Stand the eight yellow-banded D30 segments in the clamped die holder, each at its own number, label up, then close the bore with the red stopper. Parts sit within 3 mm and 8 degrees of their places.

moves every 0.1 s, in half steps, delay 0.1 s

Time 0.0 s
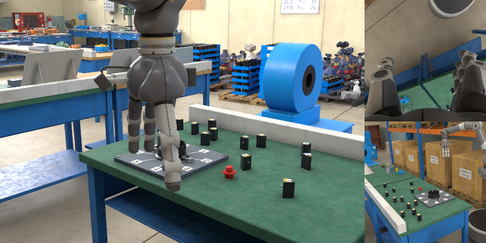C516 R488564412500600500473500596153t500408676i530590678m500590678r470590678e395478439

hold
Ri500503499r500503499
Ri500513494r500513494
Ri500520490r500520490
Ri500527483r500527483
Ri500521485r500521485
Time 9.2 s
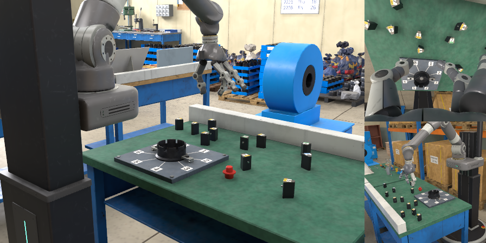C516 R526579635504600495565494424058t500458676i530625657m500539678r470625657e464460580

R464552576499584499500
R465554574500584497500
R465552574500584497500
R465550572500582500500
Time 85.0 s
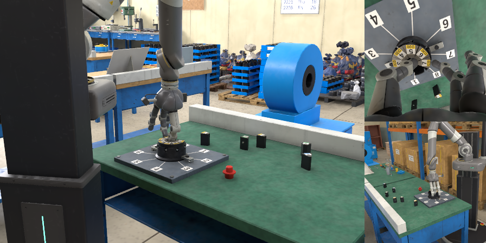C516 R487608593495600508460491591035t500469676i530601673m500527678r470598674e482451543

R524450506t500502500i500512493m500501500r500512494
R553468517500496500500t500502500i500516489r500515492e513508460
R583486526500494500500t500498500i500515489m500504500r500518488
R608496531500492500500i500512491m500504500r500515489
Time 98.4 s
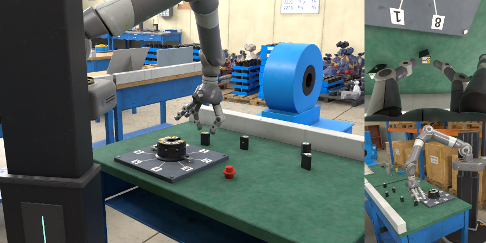C516 R523614629493600506424491564037t500468676i530624657m500529677r470624657e505483552

R500516500t500500501i500500499m500501500r500501500e503508503
Rm500501501e501502501
Rt500499501i500503497m500502501
Ri500503497
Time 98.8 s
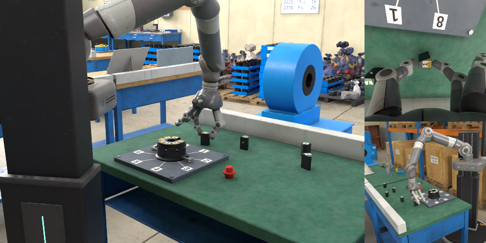C516 R522617629493600506424491564037t500469676i530620661m500529678r470625657e506484553

Ri500503497
Rt500505500i500504496m500496500
Rt500506500i500505495m500495500
Rt500506500m500495500
Rt500502499m500499499
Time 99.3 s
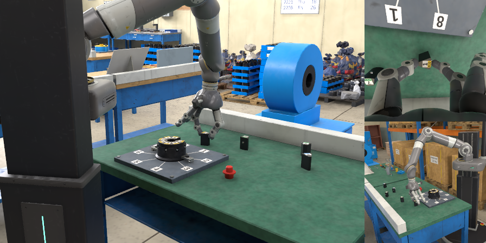C516 R523617629493600506424491564030t500473677i530619662m500525678r470625657e506484553

Rt500505498i500504497m500493498r500497502
Rt500509496i500500499m500486495r500493506
R499498501t500512496i500495504m500483494r500493506
R499490501i500492506r500492506
R499476499i500492506m500483494r500492506
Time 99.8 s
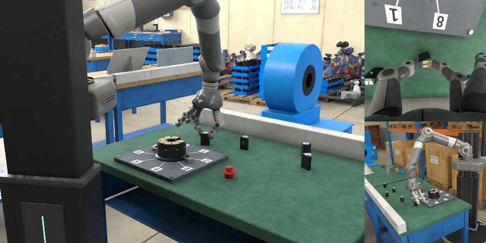C516 R522617629493600506424491564027t500474675i530617663m500524677r470618662e506484553

R498448493500508500500i500492506r500492505
R494420486500520500500i500492505r500492505
R479410469500544500500i500493505r500492505e459422461
R465416453500568500500r500492505e447412458
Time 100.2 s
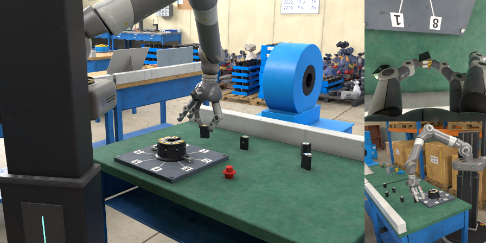C516 R521605627494600507432491573027t500474675i530607671m500524677r470608669e500471547

R460444443500580500500i500497502r500492505e441418466
R459472442500586500500i500502499r500491504
R457490440499590501500e429432508
R459496436500592503500i500502498r500495502e416432531
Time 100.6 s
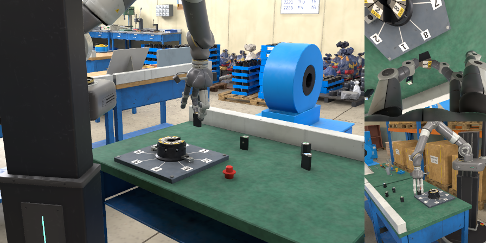C516 R512595613501600509496491600027t500474676i530606671m500524677r470596675e485454544

R457496435501596501500
R457496435500598500500i500499501
R457498435499598501500i500495503
R459498439499590501500i500496502
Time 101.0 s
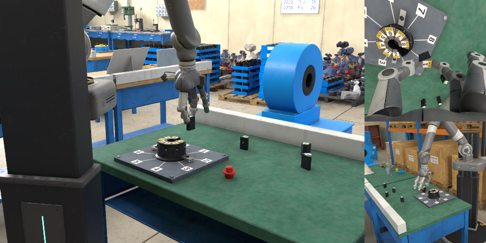C516 R504594600506600508558490581027t500474675i530607671m500524677r470594676e468442549

R463498446499578501500i500502499
R475500465500552500500
R488502483500526500500
R497508494499510501500
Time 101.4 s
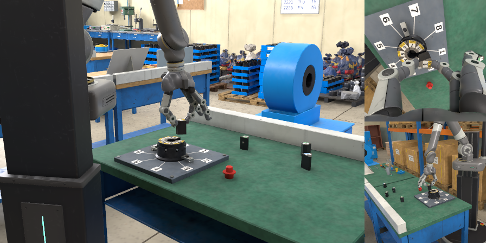C516 R497595590509600505590490543027t500474676i530604673m500524677r470594676e460439551

R499514499
R499512501
hold
hold
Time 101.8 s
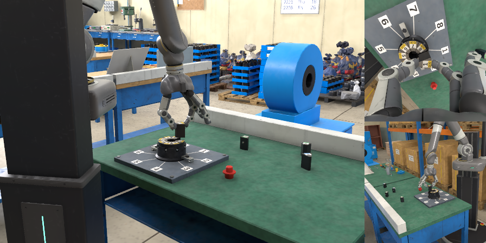C516 R497597590508600504591491540027t500474676i530606672m500524677r470594676e462440553

hold
R500500497
R500504494501502499500
R500508494
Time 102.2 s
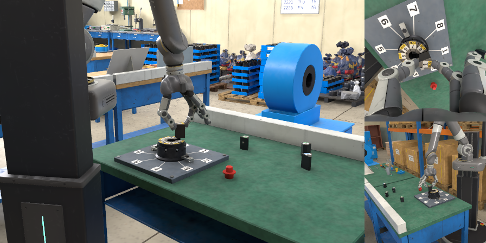C516 R497597589508600504591491540027t500474675i530606672m500524677r470594676e462440553

R500510497501502499500
R500508500
R500508500
R499508499
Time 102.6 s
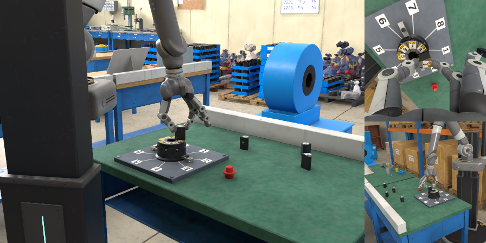C516 R497600589509599504591490539027t500474675i530606672m500524677r470594676e463441555

R496508499
R497508500
R500508500
R500508500
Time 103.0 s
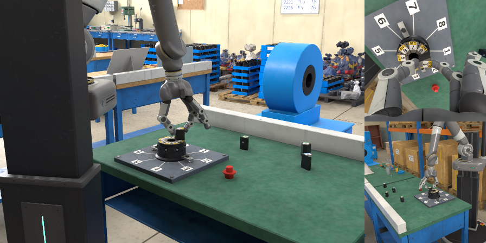C516 R496602589509599504591490539027t500474675i530606672m500524677r470594676e464443557

R499508499
R500508500
R500508500
R500508500
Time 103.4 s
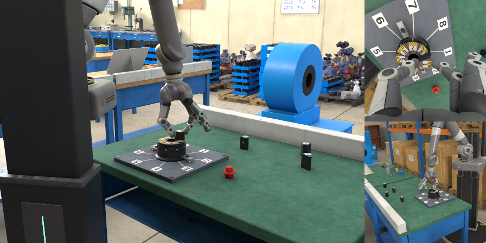C516 R496604589509600504592490539027t500474676i530606672m500524677r470594676e466444559

R500508500
R500508500
R500510500
R500510500
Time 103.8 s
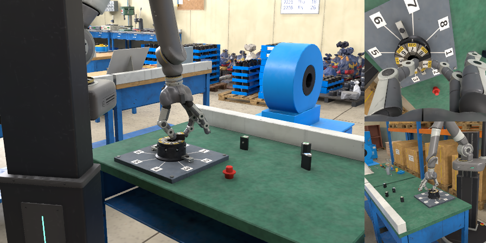C516 R496607589509600504591490539027t500474676i530606672m500524677r470594676e467445561

R500508500
R500506500
R500508500
R500510500
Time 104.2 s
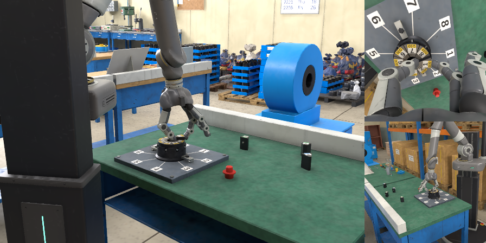C516 R496609589509600504591490539027t500474676i530606672m500524677r470594676e468447563

R500508500
R500508500
R500508500
R500506500
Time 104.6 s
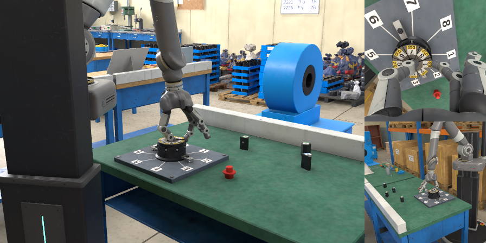C516 R496611589509600504592490539027t500474676i530606672m500524677r470594676e469448565

hold
R500504500
hold
R500498500 B500500500
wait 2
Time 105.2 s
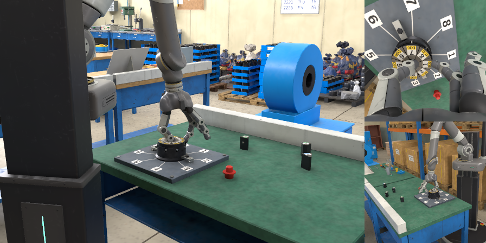C516 R496611589509599504591490539027t500474675i530606672m500524677r470594676e469448565

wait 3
R501498501t500510497m500486495
R504500501t500504499i500501500m500494498
Rt500499500m500501500
Rt500498500m500502500
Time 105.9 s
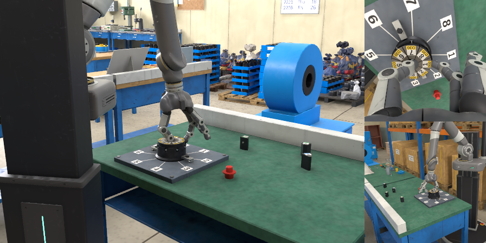C516 R497611589509600504591490539028t500472676i530606672m500524677r470594676e469448565

R501500501i500500501m500502500
Ri500498502
R500498500i500499501m500501500
R500490500
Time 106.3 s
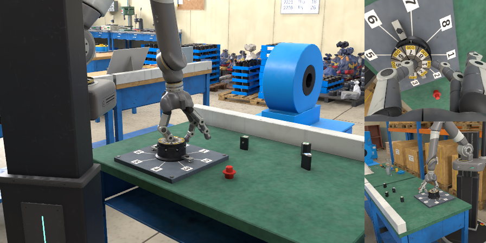C516 R497611589509599504591490539032t500471676i530605672m500526677r470594676e469448564

R501478499i500501499
R506458494
R512446487t500501499
R529460467499498501500i500506496m500501500r500509496
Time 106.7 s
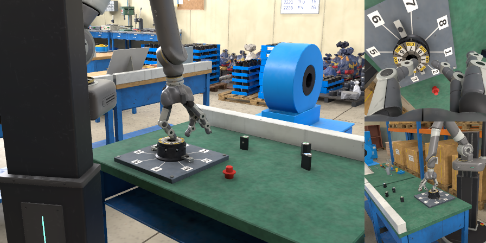C516 R498603587509599505591490539032t500471676i530606671m500526677r470594676e465443556

R547482448t500499500i500512492r500519490
R565496432499498504500i500513490r500520488
R573500423499498504500i500511491r500516489
R574500419499498504500i500508493m500501500r500512491
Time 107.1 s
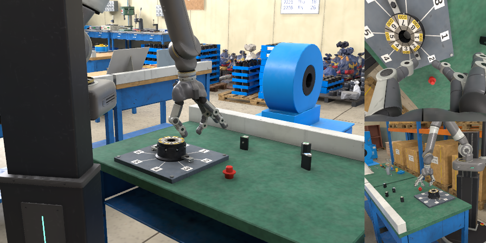C516 R511600574507600504591492541033t500471675i530619662m500527678r470615665e471443543

R576500420497498503500r500509493
R577500419497498503500i500503497
R573500420
R566500428499500501500r500501499
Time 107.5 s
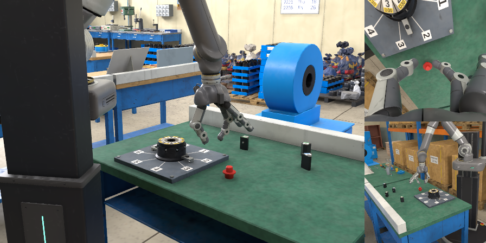C516 R528600556504600503590495543034t500470676i530624657m500528678r470624658e479447530

R555502439r500501499e523520458
R536514462497498500500e525520474
R518528481e525522494
R506540494
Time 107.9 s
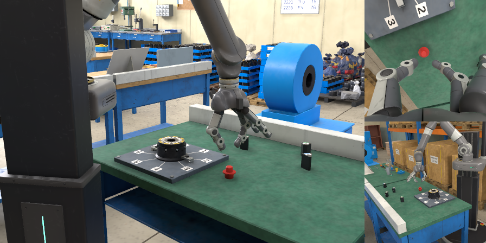C516 R536604546503600502590496543034t500470676i530624657m500528678r470624657e484452524

R503542500
R501528501
hold
R497500500500500500500
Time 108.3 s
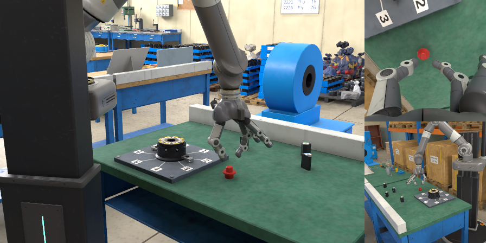C516 R537610546504600501590496543034t500470676i530624657m500528678r470624657e488456525

hold
hold
hold
R497506500
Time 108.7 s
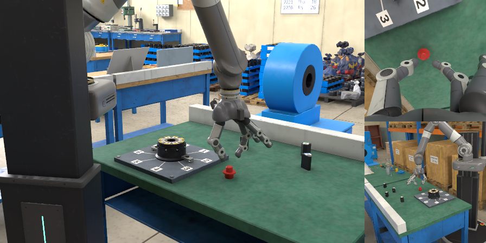C516 R537610546504600501590496543034t500470676i530624657m500528678r470624657e488456525

R494514500
R496528499
R499536499
R500536500t500502499i500499502m500496499r500498501
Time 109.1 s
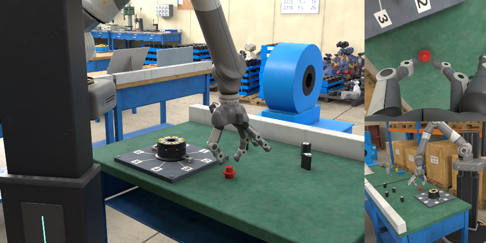C516 R536615546503600501590496543034t500470676i530624657m500528678r470624657e492459526

R500532500t500501500i500501500m500498500r500500499
R500520500t500502500i500499501m500497500r500500501
R500510500t500505499i500496504m500494498r500497503
Rt500500501i500500499m500499500r500501500
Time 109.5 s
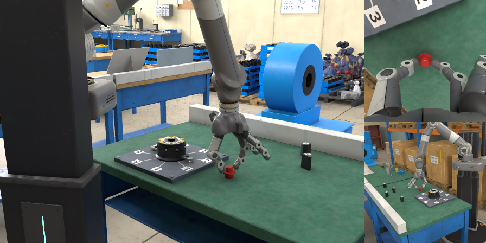C516 R536620546503600501590496543026t500474675i530621660m500522676r470622659e495462528

Ri500503497m500502501
Rt500498501m500504502r500502498
hold
Rt500504500m500497500
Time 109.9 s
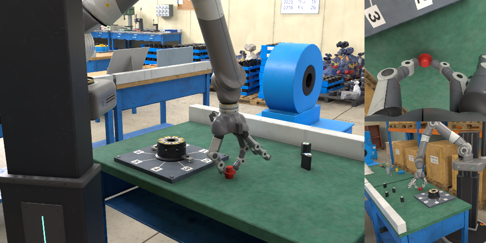C516 R536620546504600501590496543030t500472676i530625657m500526678r470622659e495462528

Rt500505500m500495500
Rt500505500m500495500
Rt500505500m500495500
Rt500501500m500498500
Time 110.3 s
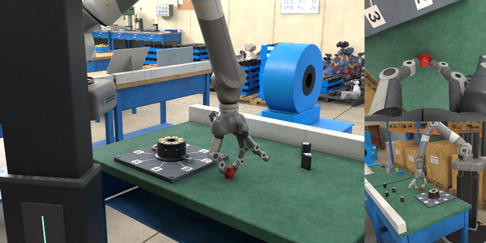C516 R536620546504600501590496543021t500477676i530625657m500521679r470620661e495462528

Rt500503499i500497502m500494498r500503498
Rt500506498i500493506m500490496r500499501
Rt500507497i500492506m500488495r500494505
Ri500492506r500492506
R500492500t500508497i500492506m500487495r500491507
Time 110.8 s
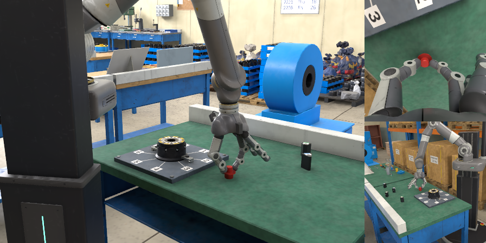C516 R536620546504600501590496543020t500478676i530617663m500521678r470618663e495462528

R499478501i500492505r500493505
R494450506i500492505r500493505
R485424513i500492505r500496503
R464414529i500492504r500497502
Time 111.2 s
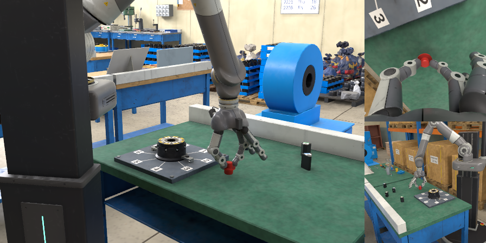C516 R535612547504600501590496543020t500478675i530608669m500521678r470609670e487455527

R442420550i500492504r500499500
R427446566i500493504
R416474574
R413492577i500495503r500505497e463478542
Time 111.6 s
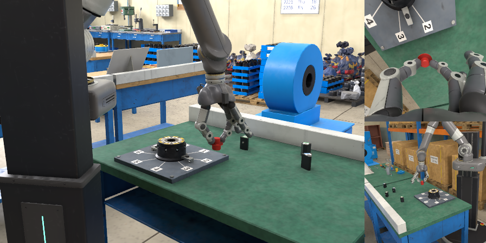C516 R522598558504600501590495543020t500478675i530599674m500521678r470602674e473443534

R413498577
R411500576
R413500574
R421500569
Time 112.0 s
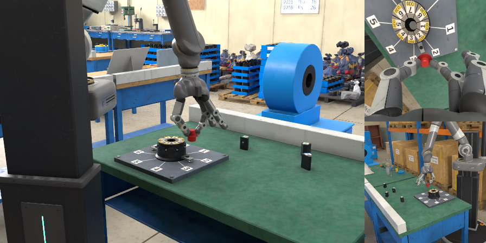C516 R502597575504600501590496543020t500478675i530595676m500521678r470607671e465440545

R435500557
R457502536
R478504518
R494510506
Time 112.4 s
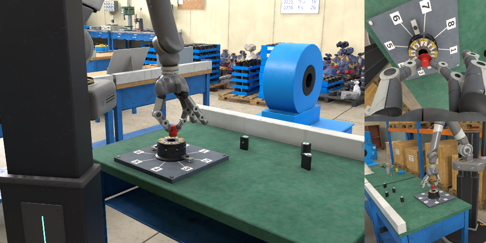C516 R490598586504600501590496543020t500478675i530595676m500521678r470608670e461439551

R499516501
R500512500501500501500
R500506500
hold
